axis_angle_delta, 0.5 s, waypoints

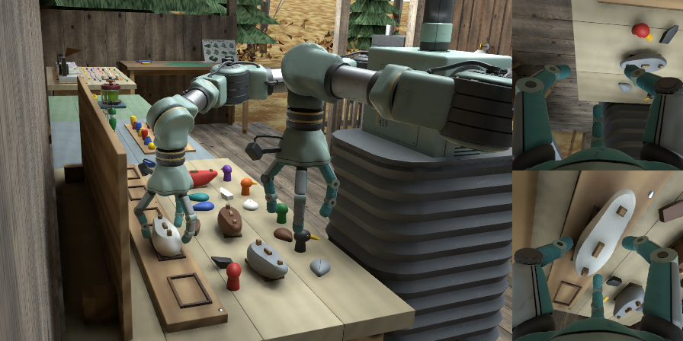R 600 -67 62, 1 -1 -100, -100 4 -1, 81, tips 0 -49 147, 42 24 146, -42 24 146. L 438 208 186, 0 0 -100, 56 -83 0, 88, tips 0 52 147, 45 -26 147, -45 -26 147. Base. Camera 825 970 507, -36 -89 -28, -93 36 4

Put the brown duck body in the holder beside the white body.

right position: -2.6 -1.7 3.9; rotation: -0.01 -0.01 1.00 8.4; gripper: 8.8; thumb: 0.0 -0.3 0.0; index: 0.3 0.2 0.0; middle: -0.3 0.2 0.0
left position: 0.0 0.0 0.0; rotation: 0.99 -0.14 -0.02 0.1; gripper: 8.8; thumb: 0.0 0.0 0.0; index: 0.0 0.0 0.0; middle: 0.0 0.0 0.0
